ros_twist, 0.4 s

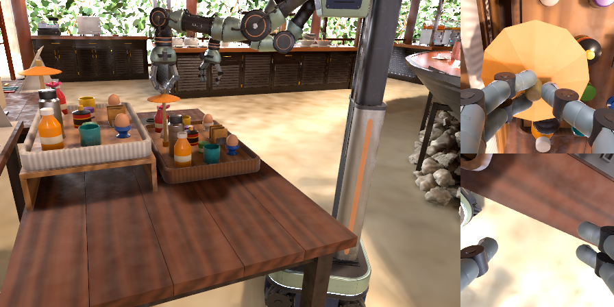R 576 -221 972, 10 -2 -99, 87 -49 10, 71, tips 0 -45 145, 12 44 146, -12 44 147. L 644 240 1015, 2 0 -100, -87 -49 -2, 4, tips 0 11 145, 12 -9 147, -12 -11 146. Base. Camera 217 1416 1259, 14 -92 -37, -99 -16 3

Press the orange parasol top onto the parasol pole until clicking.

right_twist: {linear: {x: -0.001, y: -0.001, z: 0.000}, angular: {x: 0.00, y: 0.00, z: 0.00}}
right_gripper: {position: 0.072}
right_thumb: {thumb_x: 0.000, thumb_y: 0.000, thumb_z: 0.000}
right_index: {index_x: 0.000, index_y: 0.000, index_z: 0.000}
right_middle: {middle_x: 0.000, middle_y: 0.000, middle_z: 0.000}
left_twist: {linear: {x: 0.000, y: 0.001, z: -0.020}, angular: {x: 0.00, y: 0.00, z: 0.00}}
left_gripper: {position: 0.000}
left_thumb: {thumb_x: 0.000, thumb_y: 0.000, thumb_z: 0.000}
left_index: {index_x: 0.000, index_y: 0.000, index_z: 0.000}
left_middle: {middle_x: 0.000, middle_y: 0.000, middle_z: 0.000}
cmd_vel: {linear: {x: 0.000, y: 0.000}, angular: {z: 0.000}}
